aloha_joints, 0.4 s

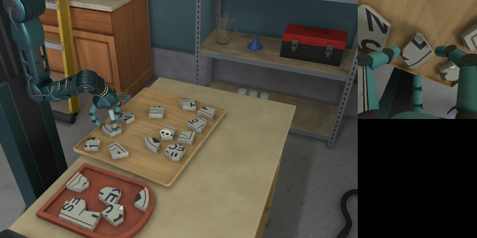R joints 0 -12 131 43 -109 113, 297 71 57, 0 0 -100, -9 -100 0, 72, tips 0 -44 152, 38 22 152, -38 22 152. Torso joints 718. Base. Camera 1062 -829 899, -36 72 -59, 90 44 -2
[0.002, -0.207, 2.284, 0.746, -1.899, 1.969, 0.48, 0.000, -0.044, 0.152, 0.038, 0.022, 0.152, -0.038, 0.022, 0.152, 0.718, 0.000, 0.000, 0.000]

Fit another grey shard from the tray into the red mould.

[0.003, -0.229, 2.213, 0.727, -1.830, 1.903, 0.49, 0.000, -0.044, 0.152, 0.038, 0.022, 0.152, -0.038, 0.022, 0.152, 0.718, 0.000, 0.000, 0.000]
